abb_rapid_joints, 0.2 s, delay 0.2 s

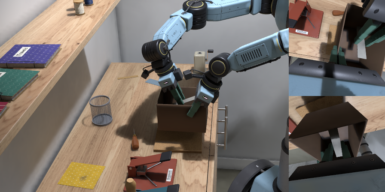R joints 90 21 -98 50 -62 90 73, 547 -150 149, -28 28 -92, -71 -70 0, 25. L joints 107 0 -128 72 -71 34 21, 567 -70 141, 34 -33 -88, -71 -70 -1, 2. Torso joints 339. Camera 1313 828 893, -46 -73 -50, -82 56 -7
T_ROB_R: MoveAbsJ [89.7,20.6,-98.3,49.5,-62.3,90.5,72.8], vmax, fine, tool0;
T_ROB_R: g_MoveTo 25.4;
T_ROB_L: MoveAbsJ [106.8,0.1,-128.0,72.5,-70.8,34.5,21.1], vmax, fine, tool0;
T_ROB_L: g_MoveTo 2.3;
Set_torso [338.6];

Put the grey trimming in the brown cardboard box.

T_ROB_R: MoveAbsJ [87.0,20.2,-98.8,49.4,-63.2,87.7,72.1], vmax, fine, tool0;
T_ROB_R: g_MoveTo 23.4;
T_ROB_L: MoveAbsJ [106.8,0.2,-128.0,72.6,-70.8,34.4,21.2], vmax, fine, tool0;
T_ROB_L: g_MoveTo 0.0;
